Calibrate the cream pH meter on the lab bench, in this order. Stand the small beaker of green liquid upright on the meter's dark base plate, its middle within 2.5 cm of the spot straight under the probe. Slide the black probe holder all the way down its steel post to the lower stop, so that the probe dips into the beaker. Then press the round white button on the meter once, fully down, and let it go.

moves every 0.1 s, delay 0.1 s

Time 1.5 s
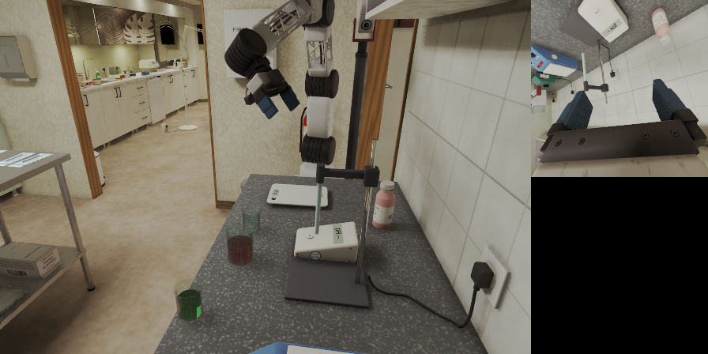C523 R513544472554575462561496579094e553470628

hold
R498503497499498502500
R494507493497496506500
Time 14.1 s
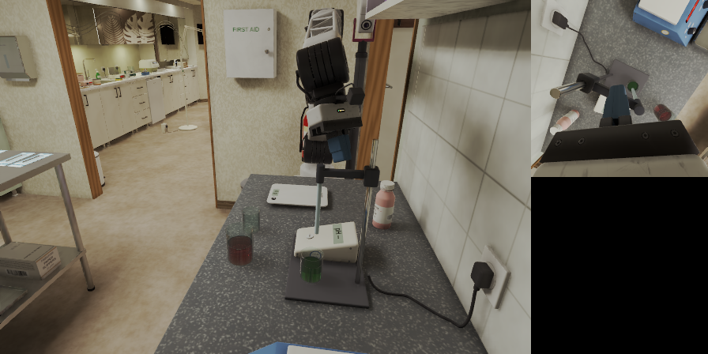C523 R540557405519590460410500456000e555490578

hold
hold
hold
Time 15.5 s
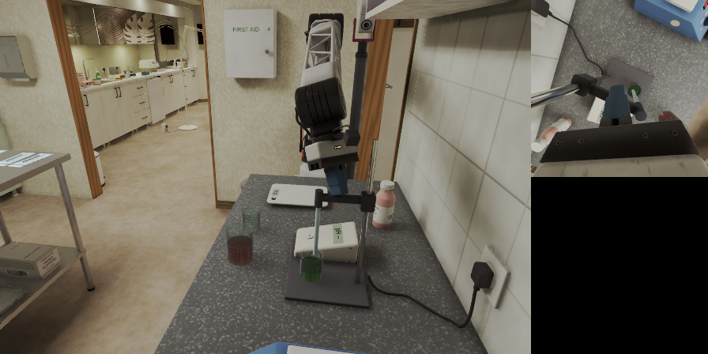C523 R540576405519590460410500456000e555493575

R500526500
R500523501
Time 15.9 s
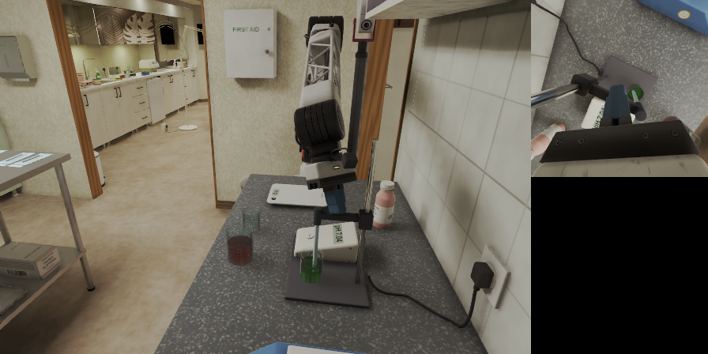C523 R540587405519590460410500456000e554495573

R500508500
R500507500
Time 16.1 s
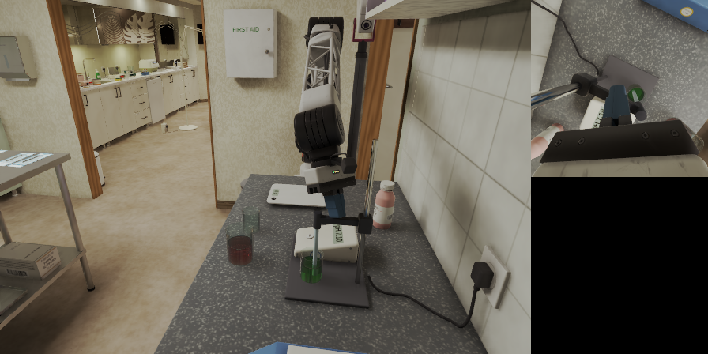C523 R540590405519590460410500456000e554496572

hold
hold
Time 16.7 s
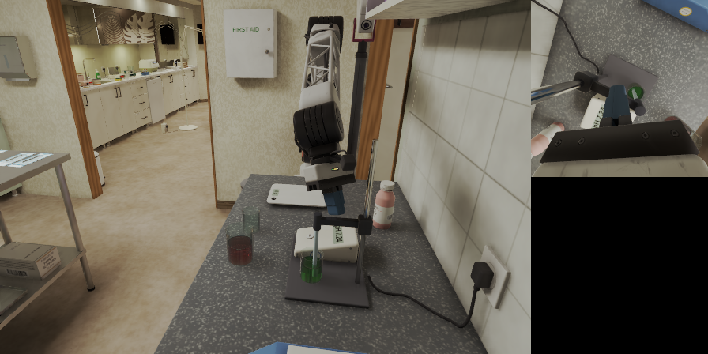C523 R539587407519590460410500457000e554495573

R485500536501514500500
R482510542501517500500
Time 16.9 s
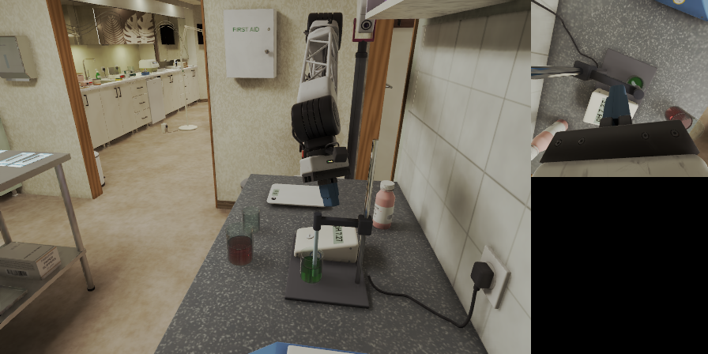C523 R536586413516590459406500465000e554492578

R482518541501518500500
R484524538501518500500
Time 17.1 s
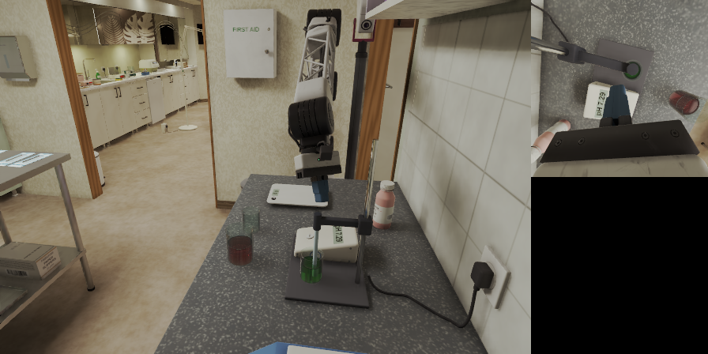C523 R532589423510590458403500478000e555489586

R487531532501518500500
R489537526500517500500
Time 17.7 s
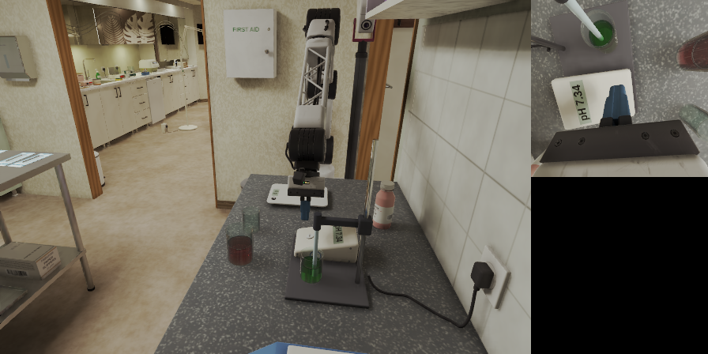C523 R526612439494590458401500514000e555488593

R503524502500503500500
R503519501
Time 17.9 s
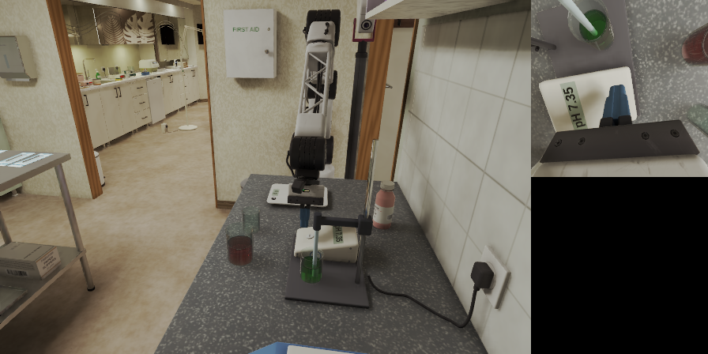C523 R526618439493590458401500517000e555489591

R502510500
hold
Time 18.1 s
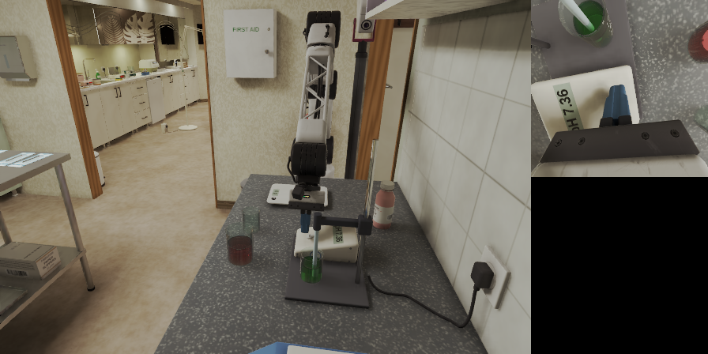C523 R526621440493590457402500518000e555490590

hold
hold
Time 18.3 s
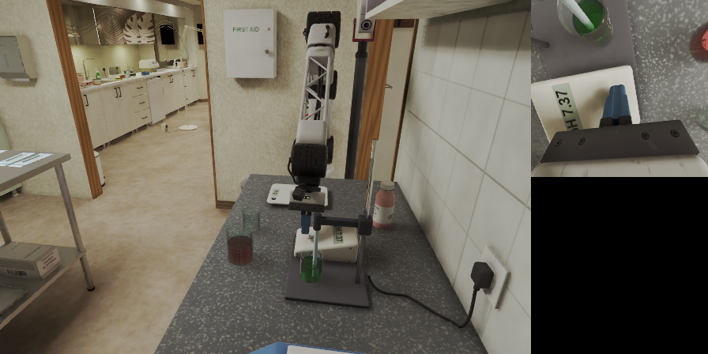C523 R527621440493590457402500518000e555490589

R501503500
R502505500
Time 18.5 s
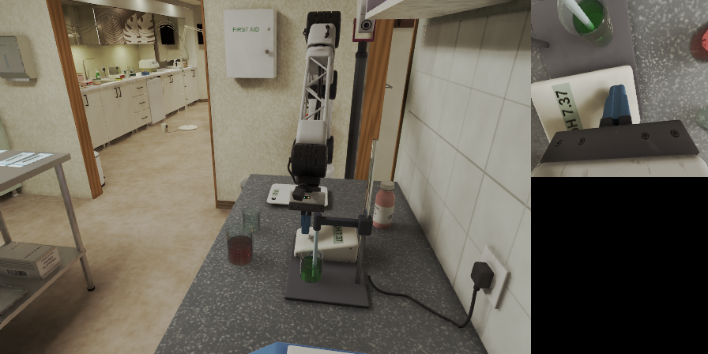C523 R527621440493590457402500518000e555490589

R502507500
R501507499
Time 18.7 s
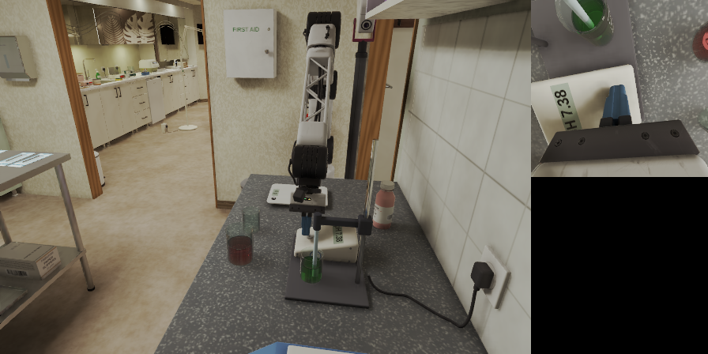C523 R527623439493590458402500518000e555491589

R501507500
R501505500
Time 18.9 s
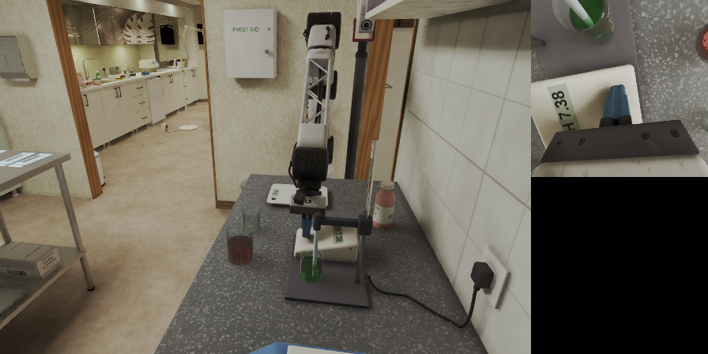C523 R527625439493590458402500518000e555491588

R501504500
hold
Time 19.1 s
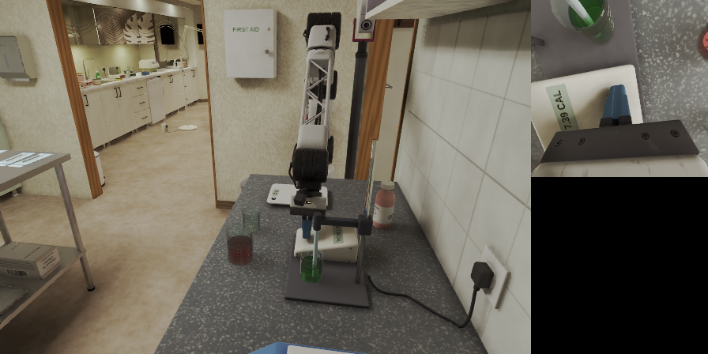C523 R527625439493590457402500518000e555491588

hold
R499494500
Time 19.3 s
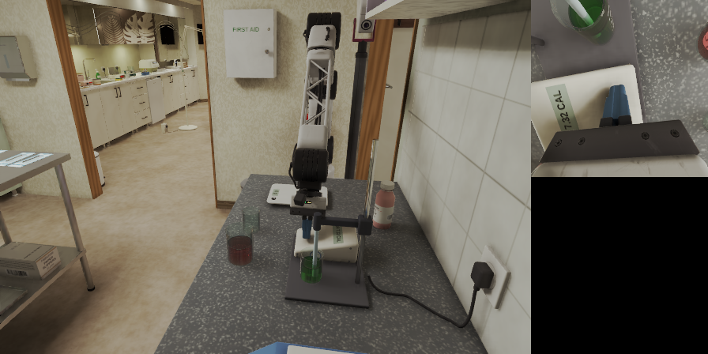C523 R527625439493590457402500518000e555491588

R497485501500500500540
R496475504500500500540
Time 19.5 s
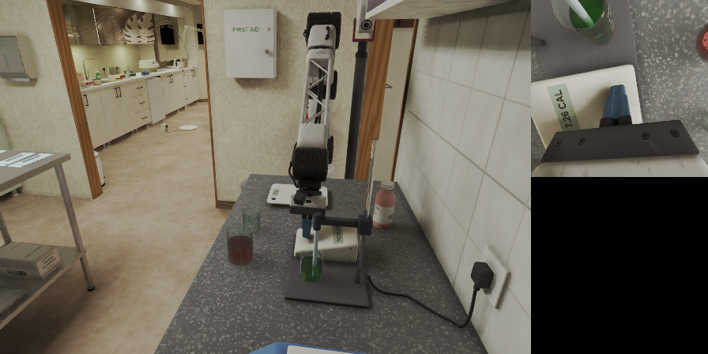C523 R527623439493590458402500518000e555491588

R497469508500500500540
R501463515500500500540
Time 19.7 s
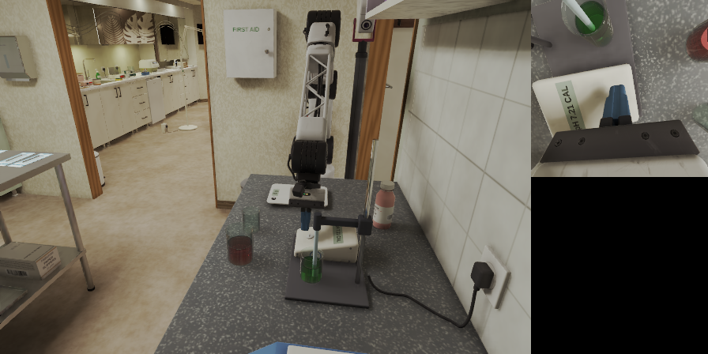C523 R526618441493590458402500518000e555489591

R505459522500500500540
R507459526500500500540
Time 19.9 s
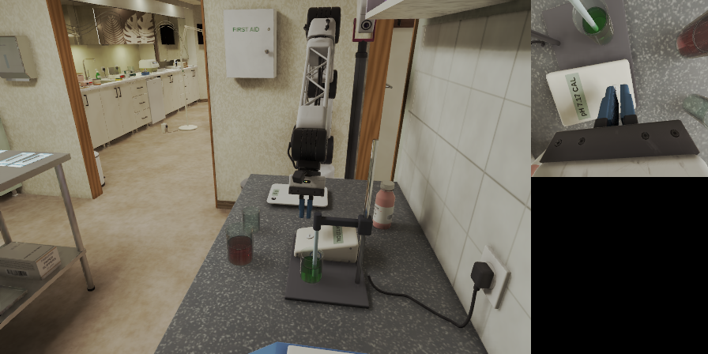C523 R527609444493590457402500518015e556486596

R508461526501500500540
R507469521501500500540
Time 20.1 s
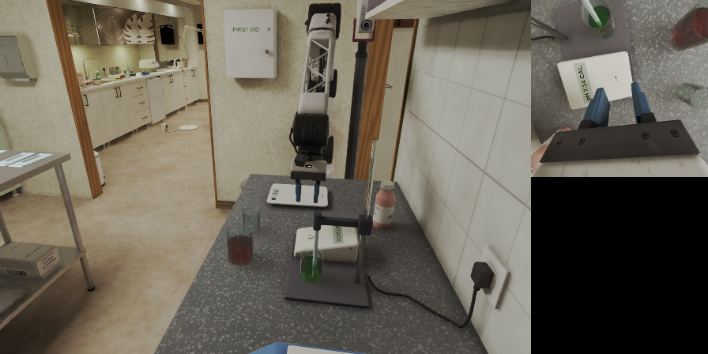C523 R528603449493590457402500518036e558482605

R505479514500500500540
R502491507500500500529
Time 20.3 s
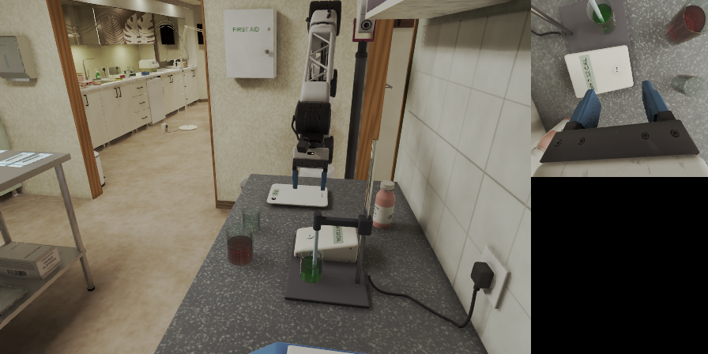C523 R530594454493590458402500518072e559479612

hold
hold
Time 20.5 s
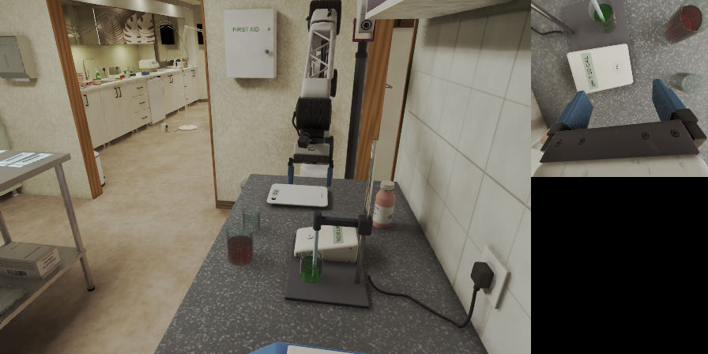C523 R530593455493590458402500518094e560478615

R500500500
hold
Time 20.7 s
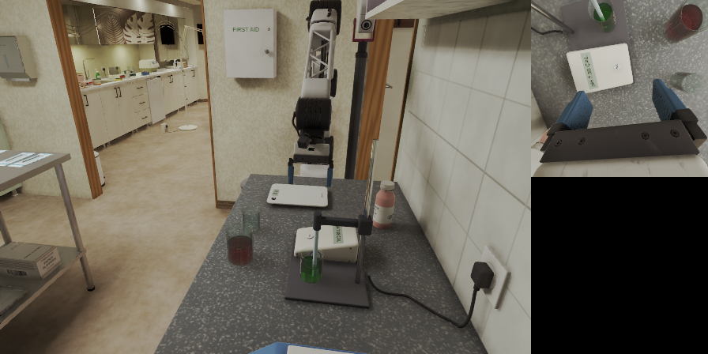C523 R530593455493590458402500518094e560478615

hold
hold
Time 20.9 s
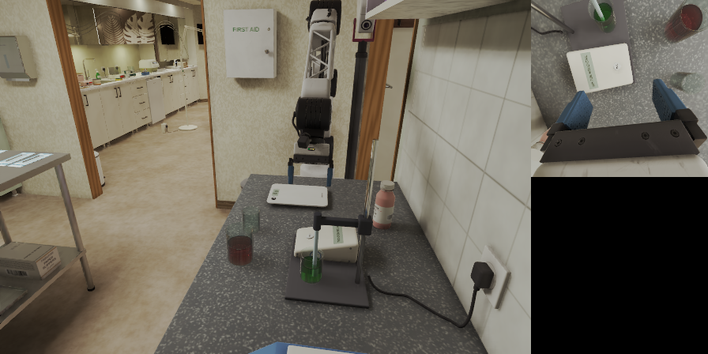C523 R530593456493590458402500518094e560478615

hold
hold
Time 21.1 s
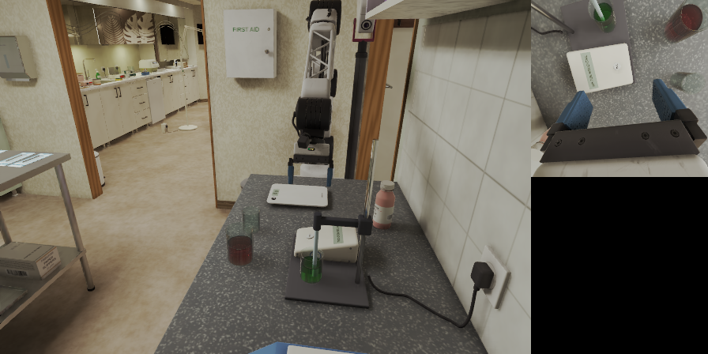C523 R530593456493590458402500518094e560478615

hold
hold
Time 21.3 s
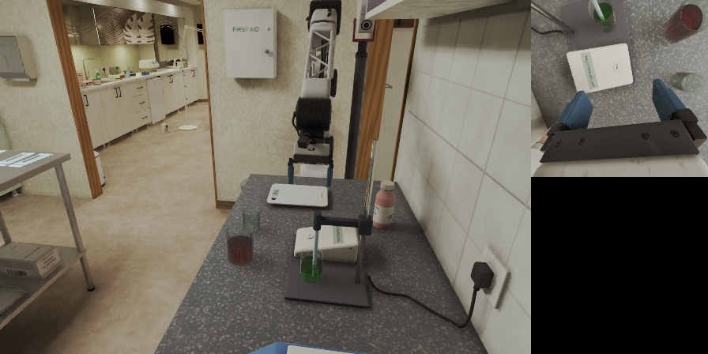C523 R530593456493590458402500518094e560478615

hold
hold
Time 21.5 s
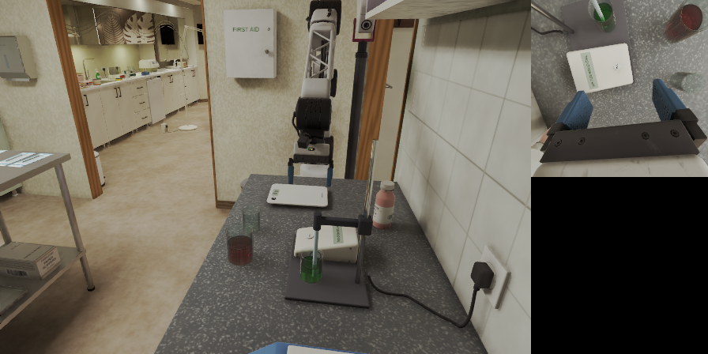C523 R530593456493590458402500518094e560478615

hold
hold
hold
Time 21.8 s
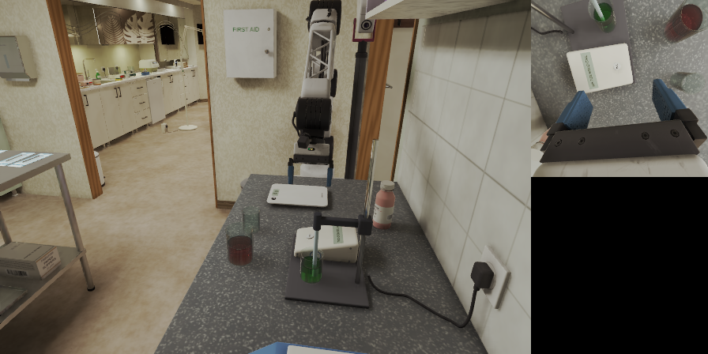C523 R530593456493590458402500518094e560478615

done
